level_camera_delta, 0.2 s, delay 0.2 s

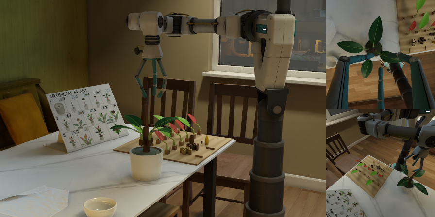R -39 362 1873, 1 100 0, 93 -1 37, 51, tips 0 -32 200, 27 16 200, -27 16 199. Base. Camera 698, 0 22 98, 100 -1 0

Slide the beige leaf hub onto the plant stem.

R558551584500483500501t500500500i500500500m500500500 B500500500
